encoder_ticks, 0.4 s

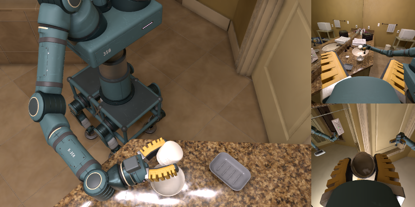R joints 66 112 111 72 145 -64 94, 656 -302 213, 45 85 29, -88 47 1, 49. L joints 21 19 3 100 65 83 51, 542 193 469, 18 -98 -7, -98 -18 -11, 87. Torso joints 215. Camera 834 -550 890, -39 42 -82, 72 70 2
2794,3321,3305,2869,3703,1316,3120,49,2286,2267,2086,3180,2791,2996,2633,87,215

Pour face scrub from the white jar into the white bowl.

2759,3147,3365,2968,3718,1430,3331,40,2287,2268,2086,3180,2791,2998,2632,87,216
